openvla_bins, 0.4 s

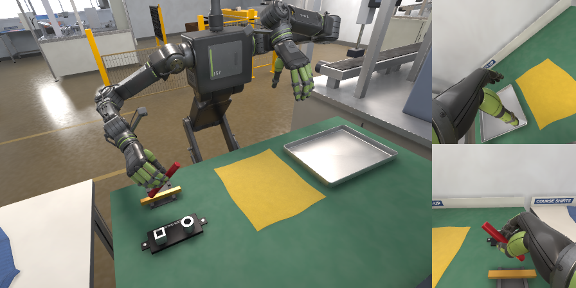R -153 96 658, 73 63 27, 7 33 -94, 14, tips 16 32 124, 21 61 126, 4 60 125, -12 57 122, -28 56 109. L 216 -165 684, 7 82 57, -42 -50 76, 96, tips 15 12 123, 21 -106 124, 4 -106 125, -13 -107 122, -28 -104 102. Base. Camera 571, -7 -82 -57

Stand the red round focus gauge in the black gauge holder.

143 127 94 128 193 84 0 128 128 128 128 128 128 128 128 128 128 128 128 128 128 128 128 128 128 128 128 128 255 128 128 128 128 128 128 128 128 128 128 128 128 128 128 128 128 128 128
